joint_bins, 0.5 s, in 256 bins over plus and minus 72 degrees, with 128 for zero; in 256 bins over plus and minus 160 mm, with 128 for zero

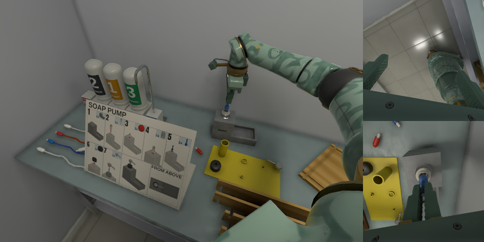R joints 66 60 -64 73 -138 108 -76, 495 -474 208, 1 0 -100, 79 -61 1, 6. L joints 94 62 -79 90 137 -129 75, 471 392 360, 0 0 -100, 0 -100 0, 110. Torso joints 455. Base. Camera 103 -39 654, 61 -34 -72, -49 -87 0

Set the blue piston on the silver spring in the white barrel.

128 128 128 129 128 128 128 0 128 128 128 128 128 128 128 255 128 128 128 128
